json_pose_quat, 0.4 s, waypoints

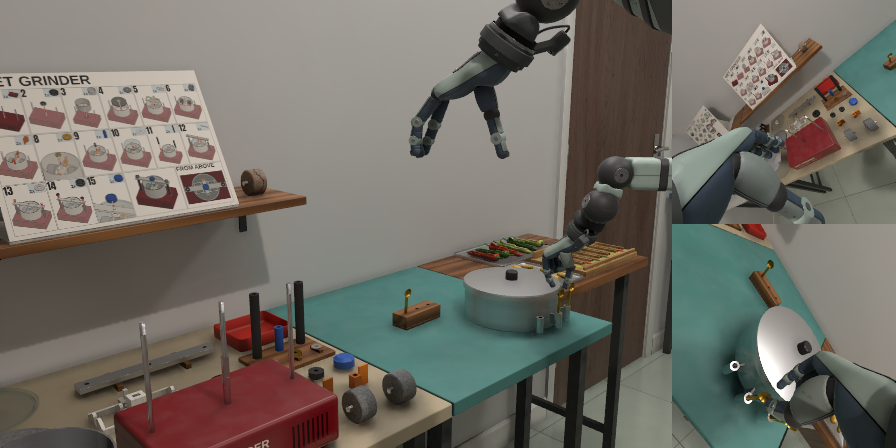R 382 -452 110, -12 -5 -99, 94 -32 -9, 8, tips 13 27 104, 12 57 106, 6 38 54, -8 36 48. L 402 210 479, 0 0 -100, -100 0 0, 81, tips 13 10 103, 18 -89 104, 3 -89 105, -11 -90 102. Base. Camera 160 973 573, 47 -85 -23, -88 -48 -2
{"right": {"position": [0.382, -0.452, 0.110], "rotation": [0.013, -0.811, -0.582, 0.062], "gripper": 0.008, "thumb": [0.013, 0.027, 0.104], "index": [0.012, 0.057, 0.106], "middle": [0.006, 0.038, 0.054], "ring": [-0.008, 0.036, 0.048]}, "left": {"position": [0.402, 0.210, 0.479], "rotation": [0.000, 0.707, -0.707, -0.002], "gripper": 0.081, "thumb": [0.013, 0.010, 0.103], "index": [0.018, -0.089, 0.104], "middle": [0.003, -0.089, 0.105], "ring": [-0.011, -0.090, 0.102]}, "base": [0.000, 0.000, 0.000]}

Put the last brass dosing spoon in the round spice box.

{"right": {"position": [0.427, -0.435, 0.184], "rotation": [0.013, -0.809, -0.585, 0.054], "gripper": 0.011, "thumb": [0.013, 0.023, 0.104], "index": [0.012, 0.056, 0.105], "middle": [0.006, 0.037, 0.059], "ring": [-0.008, 0.035, 0.053]}, "left": {"position": [0.401, 0.210, 0.480]}}
